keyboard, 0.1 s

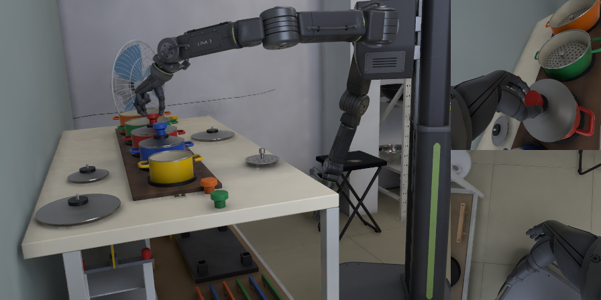R 344 736 1819, -43 63 -64, 7 73 68, 81, tips 13 -10 103, 18 89 104, 3 90 105, -11 90 102, -24 88 86. L -226 196 1311, 0 100 0, 92 0 -39, 34, tips 24 -17 104, 20 -65 106, 4 -61 105, -9 -36 47, -18 -35 43. Base. Camera 1177, -1 24 97, 100 6 0

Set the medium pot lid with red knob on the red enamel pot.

L> d15 r5 s8 q1 x1 thumb -2 -1 0 ring 1 2 2 little 1 1 1
